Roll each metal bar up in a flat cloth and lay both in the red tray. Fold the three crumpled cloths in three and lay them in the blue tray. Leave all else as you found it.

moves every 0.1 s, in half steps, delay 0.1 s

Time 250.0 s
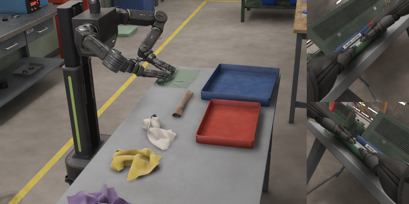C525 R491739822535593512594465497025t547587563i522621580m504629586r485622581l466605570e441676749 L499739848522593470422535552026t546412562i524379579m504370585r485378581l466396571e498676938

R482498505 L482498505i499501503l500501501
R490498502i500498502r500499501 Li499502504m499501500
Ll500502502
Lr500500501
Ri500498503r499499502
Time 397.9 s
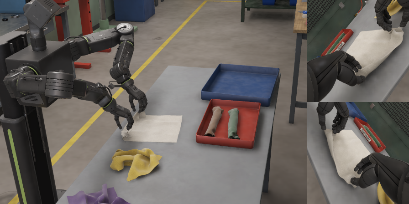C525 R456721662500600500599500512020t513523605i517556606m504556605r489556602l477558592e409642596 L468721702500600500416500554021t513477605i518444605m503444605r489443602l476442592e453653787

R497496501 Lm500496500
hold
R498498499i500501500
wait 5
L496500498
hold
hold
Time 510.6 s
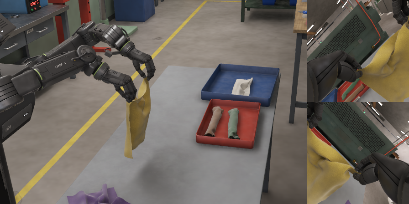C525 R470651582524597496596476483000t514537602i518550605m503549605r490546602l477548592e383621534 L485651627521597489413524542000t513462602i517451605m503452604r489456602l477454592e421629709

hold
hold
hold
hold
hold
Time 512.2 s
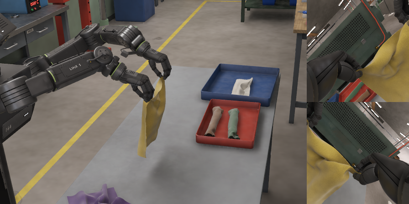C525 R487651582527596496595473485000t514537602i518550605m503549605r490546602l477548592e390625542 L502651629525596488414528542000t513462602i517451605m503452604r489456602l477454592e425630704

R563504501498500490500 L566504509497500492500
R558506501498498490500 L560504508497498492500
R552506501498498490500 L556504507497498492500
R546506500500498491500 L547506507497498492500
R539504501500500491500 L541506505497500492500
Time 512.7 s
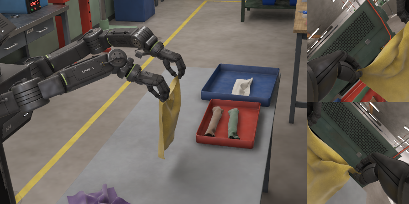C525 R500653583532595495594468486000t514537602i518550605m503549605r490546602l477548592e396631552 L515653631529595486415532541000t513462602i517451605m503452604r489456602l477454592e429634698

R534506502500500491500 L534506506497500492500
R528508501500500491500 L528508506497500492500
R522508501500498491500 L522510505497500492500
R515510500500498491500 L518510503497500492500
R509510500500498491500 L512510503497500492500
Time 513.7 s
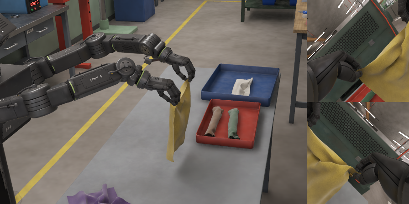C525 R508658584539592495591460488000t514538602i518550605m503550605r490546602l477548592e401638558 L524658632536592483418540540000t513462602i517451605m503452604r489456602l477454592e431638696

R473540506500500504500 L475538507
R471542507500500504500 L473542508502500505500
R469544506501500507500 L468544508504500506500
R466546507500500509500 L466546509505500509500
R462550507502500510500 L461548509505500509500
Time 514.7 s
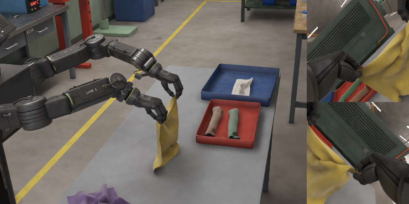C525 R495677588530595496594470487000t514538602i518550605m503550605r490546602l477548592e399643547 L511677637527595487414530541000t513462602i517451605m503452604r489456602l477454592e427643707

R441560516502500512500e494516478 L441560516506500511500
R440560518502500512500e492512479 L440560518507500509500
R438560517502500512500 L440558518505500509500
R437560519502500512500 L439558519504500511500
R438558517502500512500e497512488 L439558519504500511500
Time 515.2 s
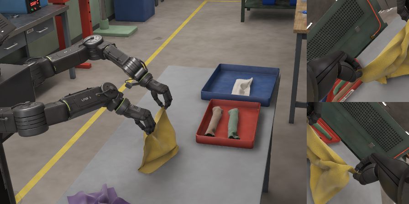C525 R483690592523597497596477487000t514537602i518550605m503550605r490545602l477548592e397646542 L499690640521597490412523542000t513462602i517451605m503452604r489456602l477454592e424646714

R440556518502500512500e496506489 L440556518504502511500
R443552517502500512500e497506492 L441554516505502509500
R443552517502500510500e499512493 L441552516505500509500
R441550516502500510500e499514493 L441552516505500509500
R441550516502500510500 L441550516505500509500
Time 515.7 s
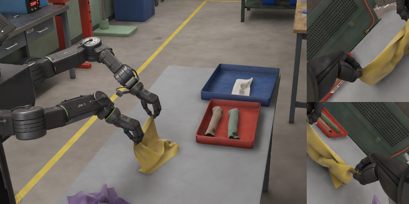C525 R471701596516599498598484487000t514537602i518550605m503550605r490545602l477548592e396648539 L487702644515599493411517543000t513462602i517451605m503452604r489456602l477454592e420650721

R440550518500500509500 L440550518505500509500
R440550518500500509500 L440548518505500509500
R439550519500500509500 L439548519504500511500
R440548518502500510500e502516501 L440548518e482512521
R437548519502500510500e504500506 L439548519503500508500
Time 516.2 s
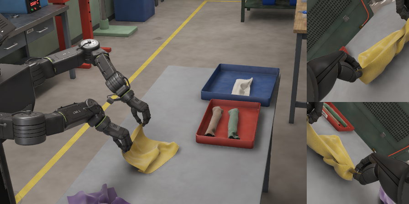C525 R459712599510599498599490486000t514537602i518550605m503550605r490545602l477548592e396652538 L475712648509600496410510543000t513462602i517451605m503452604r489456602l477454592e416654726

R440544518502500510500e504492511 L441544516503500508500
R456532511 L456532511
R476518505500500504500 L473518506502500505500
L490504502
R496500498
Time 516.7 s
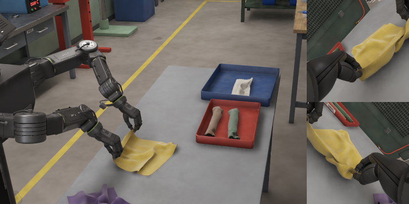C525 R450719602505600500599495486000t514537602i518550605m503550605r490545602l477548592e397652539 L466719651505600497410505543000t513462602i517451605m503452604r489456602l477454592e413656729

hold
hold
R478512506501500503500 L478514506501500503500
R458528510500500504500 L458528512503500503500
R443540517501500507500 L443540517504500506500
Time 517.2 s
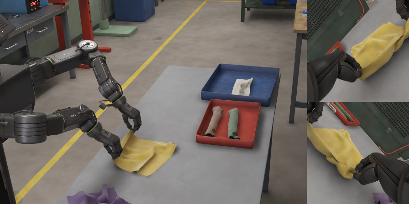C525 R449720603504600500599496486000t514537602i518550605m503550605r490545602l477548592e397652539 L464721651503600498410504543000t513462602i517451605m503452604r489456602l477454592e413656729

R440542518500500509500 L440540518504500506500
R455530513 L455530513504500506500
hold
hold
hold
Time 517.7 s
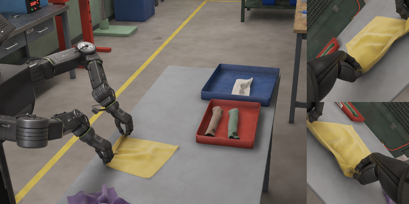C525 R440727606500600500599500486000t514537602i518550605m503550605r490545602l477548592e397657540 L455727654500600500410500543000t513462602i517451605m503452604r489456602l477454592e410659732

hold
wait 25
R486488503e500486500 L495492502
R476478505t501508497e500470504 L492488503
R471472507t500507497e500458509 L489484504t501494498i500506499m500502500r500499500l500499500
R473476508i500494499e500460509 L487486505t500504501i500501500m500499501r500495500l500496500
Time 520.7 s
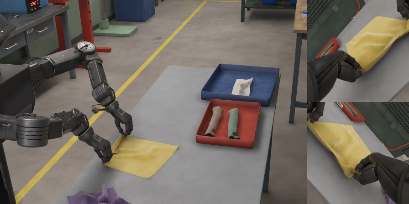C525 R438725606500600500599500486000t514538602i518550605m503550605r490545602l477548592e397655540 L455726655500600500410500543000t513462602i517451605m503452604r489456602l477454592e409659733

R481482505t500503499i500496499m500498499r500502501l500501500e500466509 L489488504t500510502i500498500m500497501r500493500l500495500
R486488503t499495501i500499500m500501500r500505501l500505500e500470509 L492492503i500498500l500495500
R488492502t499488502i500504500m500504500r500509500l501507500e500478509 L493494501t500511501i500495500m500495500r500494500l500494500
R491492500i500503500m500503500r500506500l500505500 L491496500t500505500i500498500m500498500r500498500l500497500
R491494500t500488502i500507501m500506501r500507500l500507500 L491496500t500506500i500495500m500495500r500495500l500494500
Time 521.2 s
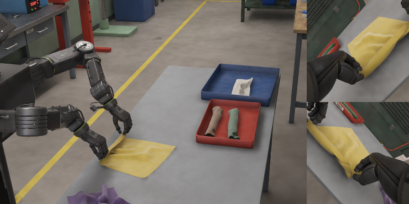C525 R435722607500600500599500486004t513533603i518550605m503550605r490550602l477552592e397648542 L454724655500600500410500543011t513472604i517449605m503449605r489449602l477448592e407659734

R493494501t500495501i500503501m500503501r500503500l500503500 Lt500502500i500498500m500498500r500498500l500497500
Rt500494500i500506500m500506500r500506500l500506500 L494496499t500505500i500494500m500494500r500494500l500494500
R496496500t500499500i500501500m500502500r500502500l500502500 L494496499t500502500i500498500m500497500r500497500l500497500
R496496500t500495500i500505500m500506500r500506500l500506500 L494496499t500506500i500494500m500494500r500494500l500494500
Rt500496500m500504500r500504500
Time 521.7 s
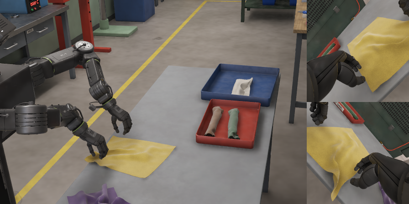C525 R434721608500600500599500486023t513522605i518557605m503557605r490558602l477559592e397647542 L452724656500600500410500543023t512478604i517443605m503443605r489442602l477441592e407659734

hold
R496498498
hold
Rt500498500i500502500m500501500r500501500l500502500 Lt500503500i500498500m500497500r500497500l500498500
Rt500497500i500503500m500502500r500502500l500503500
L496498500i500498500l500498500
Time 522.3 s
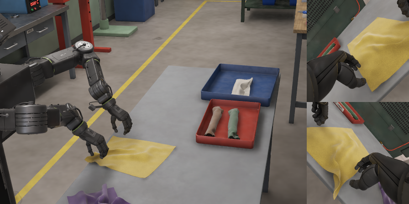C525 R433721608500600500599500486031t512518605i518561606m503561605r489562602l477563592e397647542 L452724656500600500410500543032t512483604i517438605m503438605r489438602l477436592e406659735

hold
hold
L498498499
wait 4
L499498497
hold
hold
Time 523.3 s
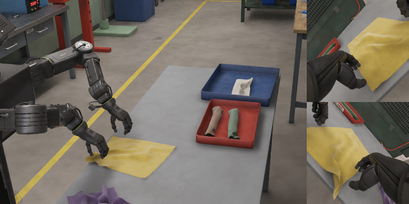C525 R433721608500600500599500486036t512515605i518564606m503563605r489564602l477566592e397647542 L452724656500600500410500543036t512485604i517437605m503436605r489436602l477435592e406659735

hold
R501476498501502498500e496472505 L499472497
R506454496501504498500e491446507 L502446494499500497500
R511440494501506498500e487438505 L508428492
R515440491501506498500 L513428490
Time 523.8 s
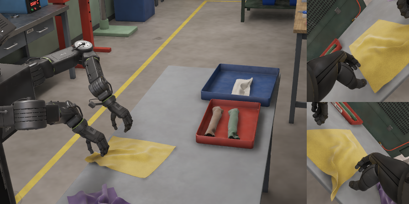C525 R434717607501600500599499485036t512515605i518564606m503563605r489564602l477566592e397643543 L453719655500600500410500543036t512485604i517436605m503436605r489436602l477435592e406658735

R518450488499506497500 L518440488
R523462486499506497500 L522456485498502499500
R528478486498508499500 L526472485
R530490487500510500500 L529486484
R533496484500514500500 L533496484501502498500
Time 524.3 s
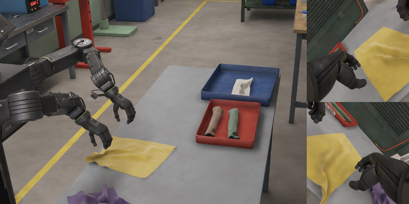C525 R439709605502600499598498480036t512515605i518564606m503563605r489564602l477566592e395636542 L457709653501600499410501544036t512485604i517436605m503436605r489436602l477435592e407655734

R536500483500514500500 L541500481
R542502479500514500500 L547502477501502498500
R547504477501514498500e507508509 L554504476500502500500e537486464
R552508475501514498500 L559506473e539486460
R557510474501514498500 L567510472500504500500e541488455
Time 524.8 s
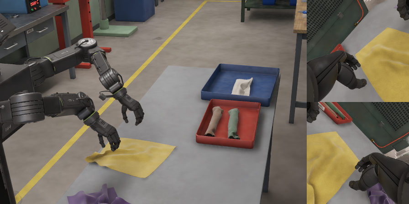C525 R448709601501600500596499471036t512515605i518564606m503563605r489564602l477566592e396638543 L467709649501600499411501545036t512485604i517436605m503436605r489436602l477435592e413653729

R560516472500514500500 L572514470e543494451
R565520471500514500500 L577518468e547498442
R570524469499514497500 L583524464499502497500e547500437
R573530468499514497500 L588530462499502497500
R578536466499514497500 L594536460499502497500
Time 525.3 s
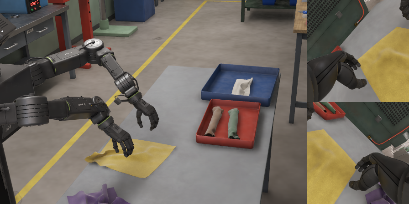C525 R461713596501600499592499461036t512515605i518564606m503563605r489564602l477566592e398642546 L483713643500600499412500547036t512485604i517436605m503436605r489436602l477435592e422652718

R581542463501514498500 L599542458501502498500
R587550461501514498500 L604550456501502498500
R584554462501514498500 L602554457499502497500
R560542472 L574540469
L540522483
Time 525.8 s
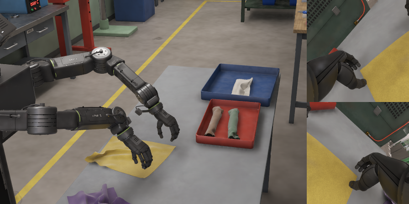C525 R479723589500600500588500452036t512515605i518564606m503563605r489564602l477566592e402653552 L504723634500600499413500549037t512485604i517436605m503436605r489436602l476435592e433657700

hold
hold
R496498498
hold
hold
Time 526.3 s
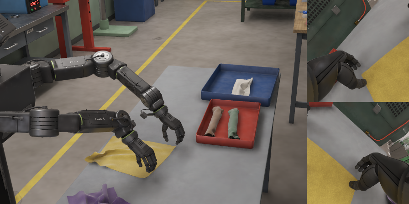C525 R481725588501600499587499451036t512515605i518564606m503563605r489564602l477566592e403657555 L507725633501600499413501549037t512485604i517436605m503436605r489436602l476435592e434659695

hold
R498498499
hold
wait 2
R488508497500502500500 L490508498
R478516495500506500500 L482516497
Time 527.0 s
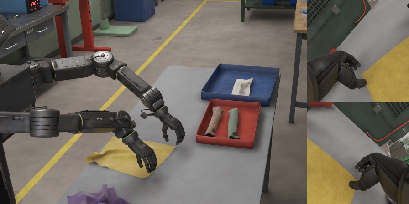C525 R482725588501600499587499451036t512515605i518564606m503563605r489564602l477566592e403657555 L507725633501600499413502548037t512485604i517436605m503436605r489436602l476435592e434660695

R475522493500508500500 L480522496e503500497
R478522495500508500500 L482522497e501504492
R485522495 L488520497
R490520498 L492520499
R496516500 L496516498
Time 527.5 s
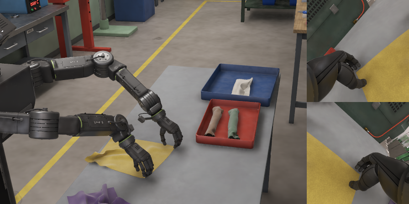C525 R478729587501600499585499447036t512515605i518564606m503563605r489564602l477566592e402658553 L505729633501600499413502548037t512485604i517436605m503436605r489436602l476435592e434660695

R498512499 L496512498
hold
hold
hold
Rt500501500i500499499m500499500r500499500l500499500 Lt501500501r500502500l500501500
Lt501494500i500503500m500502500r500506500l500505500
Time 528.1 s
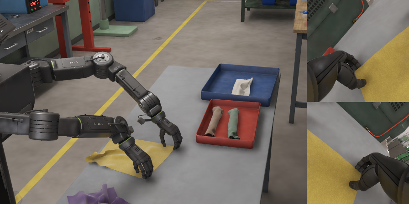C525 R478731587501600499585499447036t512515604i518564606m503563605r489564602l477566592e403659554 L504731633501600499413501548036t512485604i517436605m503436605r489436602l476435592e434661695

Ri500499500 Lt502488498i500506499m500503499
Rt501502500 Lt502484497i500508499m500505499l500505500
Ri500499500m500499500r500499500l500498500 Lt502486497i500507499m500505499r500503500l500503500
Rt501506500i500498500m500498500r500494500l500494500 Lt501494499i500504500r500503500l500503500
Rt501512498i500495499m500497499 Lt500500501i500501500r500504500l501504500
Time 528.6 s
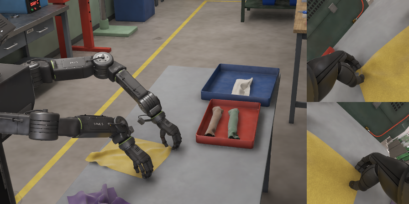C525 R478731587501600500585499447034t512515604i518562605m503562605r489563602l477565592e403659554 L504731633501600499413501548017t513472602i517444604m503440604r489442602l476440592e434661695

Rt501516497i499493499m500496499 L498502499t500503501m500502500r500504500l501504500
Rm500496499r500497500l500497500 Lt499504502m500501501
Rt501505499r500497500l500497500 Lt499505502i500499501r500502500l500502500
Rt500499501i500499500m500498500r500497500l500496500 Lt499505502
Rt500496502m500499501r500497500l500496500 Lm500501500r500502500l500502500
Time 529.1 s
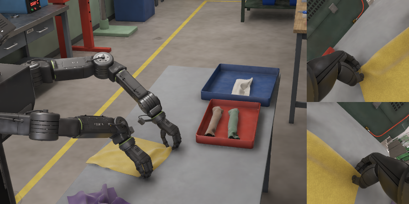C525 R478731587501600499585499447014t513530602i517556604m503557604r489556602l477558592e403659554 L505731632501600499413502548014t513471603i517444604m503443605r489447602l477445592e434661695

Rt500496502i500500501
Rt500494502i500501501m500501501r500501500l500501500 Lt500506501i500499500m501500500r500499500l500499500
Rt499492501i500503500m500503500r500505500l500505500 Lt499508501i500497500m500497500r500494500l500494500
Rt499490501i500505500m500504500r500507500l500508500 Lt499510501i500496500m500496500r500491500l500492500
Rr500506500 Lt499510501i500496500l500493500
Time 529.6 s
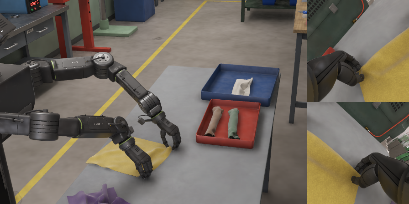C525 R478731587501600499585499447017t513527603i517556605m503557605r489555602l476556592e403659554 L505731632501600499413502548017t513473603i517444605m504443605r489446602l477445592e434661695

Rt500491501 Lt500510501i500497500
Ri501500500m500499500r500501500l501500500 Lt500508502i500499500m500501500r500499500l500499500
Rt500493501m500499500r500499500 Lt500508502i500501500m500501500r500501500
Rt500502501i500499500r500495500l500495500 Lt500504501i501500500m500499500r500502500l500501500
Rt501509499i500496500m500498500 Lt501495500i500503500m500501500r500505500l500505500
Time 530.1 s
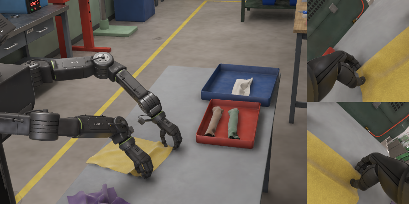C525 R478731587501600499585499447028t513520604i518560605m503560605r489560602l477562592e403659554 L505731632501600499413501548026t512479604i517440605m503441605r489440602l477438592e434661695

Rt501515497i499493499m500497499 Lt501489498i500505499m500503499
Rr500498500l500498500 Lt501486497i499507499
Rt500506499m500497500r500497500l500497500 Lt501490498m500503500r500503500l500502500
Rt500499501i501500500m500499500 Lt500498500i500502500l500502500
Rt500496502i500501501r500497500l500497500 Lt500503501r500503500l500503500
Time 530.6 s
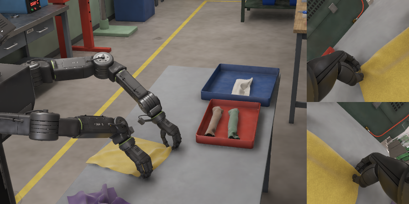C525 R478731587501600499585499447009t514533601i517554604m503556604r489555602l477556592e403659554 L505731633501600499413501548011t513468602i517446604m503443604r489445602l477443592e434661695

Rt500495502 Lt500504501i500499500r500503500l500503500
Rm500500501 Lt500504501m500501500
R496502498t499495501i500502500r500501500l500501500 Lt500505502i500498501r500499500l500499500
Rt499492502i500503501m500501501r500504500l500504500 Lt499508502i500497501m500499501r500495500l500496500
Rt499490501i500504500m500502500r500506500l500506500 Lt499510502i500497501m500498501r500493500l500494500
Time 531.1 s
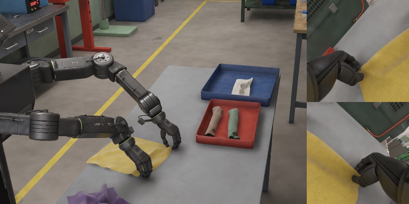C525 R478731587501600499585499447013t513530603i517555605m503556605r489553602l476554592e403659554 L505731632501600499413502548013t513470602i517445605m503444605r489448602l477446592e434661695

Rt499490501l501506500 Lt499510502i500497501l500495500
Rt500490501r500503500 Lt500510502i501497500m500498500
Ri501500500m501500500r500501500l500501500 Li501499500m500499500r500500499l500499500
Rm500499500l500499500 Lt500508502m500501500r500501500
Rt500501501i500499500r500495500l500495500 Lt500508501i500501500m500501500
Rt501508499i500497500m500498500 Lt500508501
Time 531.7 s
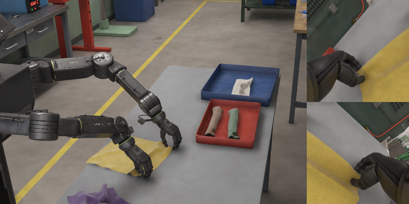C525 R478731587501600499585499447023t513522603i518558605m504558605r489558602l477560592e403659554 L505731632501600499413502548022t513476604i518442605m503442605r489442602l477440592e434661695

Rt501514497i499494499m500497499 Lt500508501
Ri500494499m500496499r500498500l500498500
Rr500498500l500497500 Lt500502501i500501500m500501500r500501500l500501500
Rt500501500r500497500 Lt500497500i500502500r500506500l500506500
Rt499497501i500500501l500497500 Lt501490498i499505499m500503499
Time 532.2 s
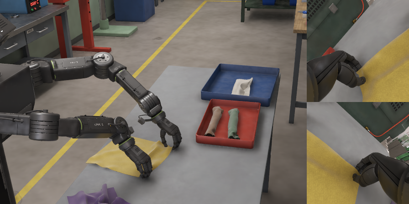C525 R478731587501600499585499447005t514535601i518552604m503553604r489553602l477555592e403659554 L505731632501600499413501548024t512479604i518443605m503443605r489443602l477440592e434661695

Rt499495502r500498500 Lt502485496i499508498m500505499r500505500l500506500
Rt499495502i500501501m500500501 Lr500503500
Rt500495502i500502500r500501500l500501500 Lt501491498i500505499m500504499l500502500
Rt500494502i500502501r500503500l500503500 Lt500495499r500502500l500502500
Rt500493502 Li500503499m500502499r500502500l500502500
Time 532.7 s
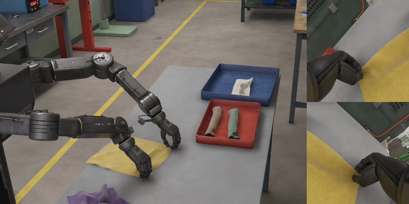C525 R478731587501600499585499447008t513531603i518551605m503553605r489550602l477552592e403659554 L505731632501600499413501548004t514465601i517450604m503448604r489449602l476448592e434661695

Rt500495502i500500501m500499501r500501500l500501500 Lt500496499i500504499m500502500r500503500l501503500
Rt500501500i500499500m500499500r500496500l500496500 Lm500503500
Rt501508498i500496498m500497499r500495500l500495500
Rt501513496i500493497m500496498r500495500l500495500 Lt500496499i500505499r500502500l500502500
Lm500502500
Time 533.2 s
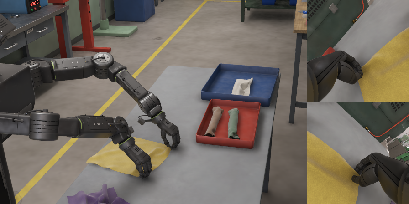C525 R478731587501600499585499447008t513531603i517551605m503552605r489550603l477551592e403659554 L505731633501600499413502548000t514464601i517451604m503451604r489452602l477451592e434661695

R498500499i500496499
Lt501495499i500506499m500502500r500501500l500501500
Lt501495498r500502500l500501500
R498500499499500497500i500495499m500497500r500499500l500499500 L498502499501500498500t501494498m500502500l500502500
Li500507498r500502500
Rt501507497 L496502500m500502500
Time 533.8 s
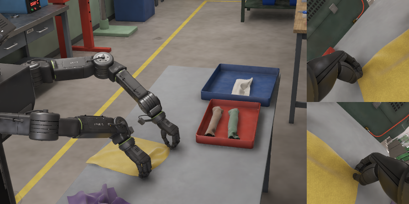C525 R478731587502600499585498447000t513536602i518549604m503549604r489547603l477548592e403659554 L505731633502600499412502548000t514464602i518452605m503454604r489456603l477454592e434661695

Rt501508497r500499500l500499500 Lt500493498l500501500
Ri499495498m500497499 Li499507498r500501500
Lt500492497l500501500
Ri499494498r500499500 Li499508498m500502500r500502500l500502499
Li500509497m500502499
Lt501492497
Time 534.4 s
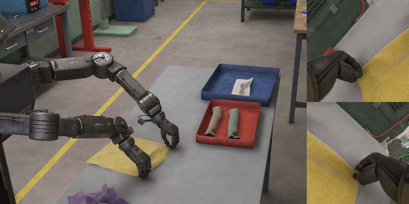C525 R478731587502600499585498447000t514536602i517549604m503548604r489545603l477547592e403659554 L505731632502600499413503548000t513463602i517452605m503456604r489458603l477456592e434661695

Rl500499500 Lt501491497l500501500
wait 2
R496488500 L496490500
R493476501500498500500 L493478501500498500500r500501500
R492464503499498497500 L490466502499498497500
R490458502499496497500 L488458503m500501500
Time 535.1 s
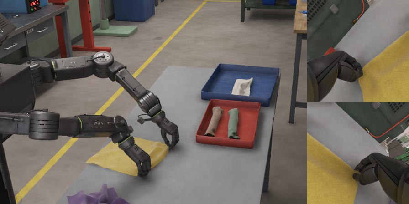C525 R478729587502600499585497448000t513536602i517548604m503548604r489545603l476546592e402658553 L504729633502600499412502548000t513462603i519452605m503457603r489459603l477457591e434660696

R489458504 L487458505499498497500
R489458504499496497500 L488458503i499509497
R492460503 L489460504499498497500
R492462503499498497500 L490462502
R495472502 L492470503t502491496m500501500l500501500
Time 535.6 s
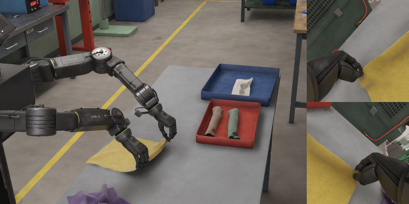C525 R476721588504600498586495450000t513536602i517548604m503548604r489545603l476546592e402653551 L503721634504600498412505547000t513462603i519453605m503457604r489459603l477457591e433657700

L493484501i498509497
hold
Lm501502500r500501500
R496498498
hold
Lm500502499
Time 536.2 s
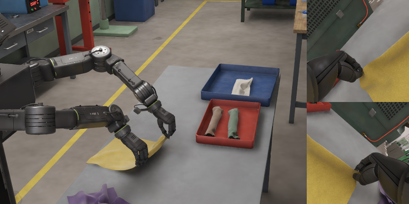C525 R476719588505600498586495450000t513536602i517548604m503548604r489545603l476546592e401652550 L502719634504600498412505547000t512463603i517454605m504458604r489460603l477458591e432655701

Li500509497
R499504497e503500508 L499506497
R502516496 L502522496t502490496
R502526496499500502500 L504534495
R503532497501500503500 L506542496501502503500l500501500e508516477
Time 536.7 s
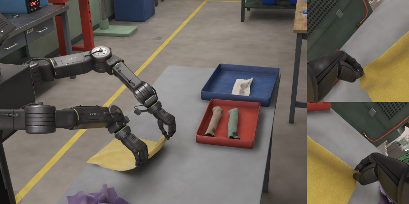C525 R476720588505600498586495450000t513536602i517548604m503548604r489545603l476546592e401651551 L502721634504600498412505547000t512463603i519454606m504458604r489460603l477458591e432656701

R503534497 L507540494
R502534494502502501500 L505534493
R502534494502502501500 L502528494502502501500
R502534494 L500520496
R502528496 L499512497t502491497i498508497l500499500
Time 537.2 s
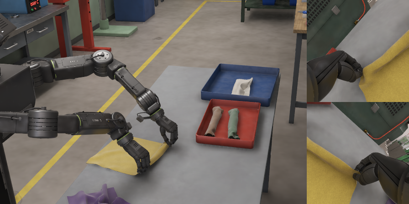C525 R477727588503600498586497449000t513536602i517548604m503548604r489545603l476546592e402656552 L504728633503600498412503548000t512463603i519454606m504458604r489460603l476459591e434659697

R502518496 Lt501498499i499504498m500498500r500496500l499496501
R499508497 Lt501505501i499499499m500495501r500493500l500493500
Lt501507502i500498500m500494501r500490501l501494500
Lt501508502m500494501r500494500l501495500
Li500499500l500496500
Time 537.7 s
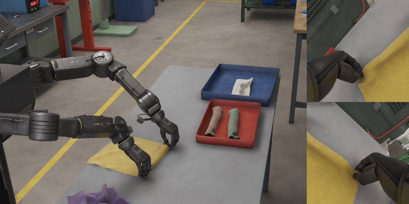C525 R478730587503600499586497449000t513536602i517548604m503548604r489545603l476546592e402659553 L504730633503600499412503548002t512467604i518452605m504453605r489453603l477453592e434660696

Lt500505500i500497499m500496500r500497499l500494500
Lt500503500i500497500
L497498497
hold
L497496497t500503500i500497500m500497500r500496500l500497500
